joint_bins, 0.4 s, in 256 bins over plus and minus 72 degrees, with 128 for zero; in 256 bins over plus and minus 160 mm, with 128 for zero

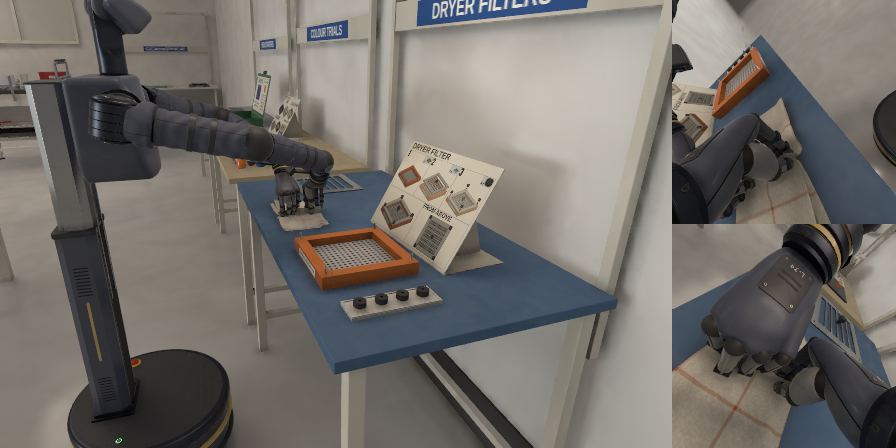R joints 78 6 -104 48 127 -51 -68, 598 52 876, 0 0 -100, -5 100 0, 0, tips 15 37 125, 22 52 126, 3 51 125, -13 47 122, -27 49 109. L joints 72 34 -95 90 100 -44 -42, 504 45 876, 0 0 -100, -5 100 0, 0, tips 14 -37 125, 21 -51 126, 4 -52 125, -13 -47 122, -27 -49 109. Torso joints 743. Base. Camera 265 -1396 1388, 27 90 -36, 96 -28 0

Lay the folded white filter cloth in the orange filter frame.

131 130 128 133 128 128 132 0 128 128 128 128 128 128 128 128 128 128 128 128 128 128 128 132 129 126 131 129 128 130 0 128 127 128 128 128 128 128 128 128 128 128 128 128 128 128 128 128 128 128
